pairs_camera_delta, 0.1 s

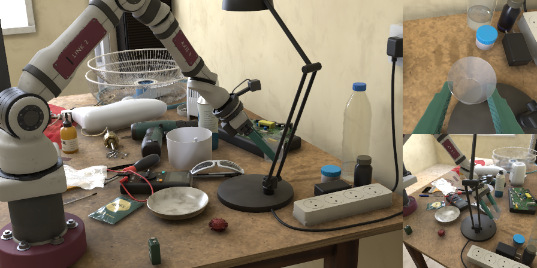R 166 43 1328, 67 67 33, 12 34 -93, 46. Camera 584, -4 -94 -34

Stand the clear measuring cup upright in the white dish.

position x=-45 y=+2 z=-23 rotation rx=-0.2 ry=+6.1 rz=+2.2 grip=-1
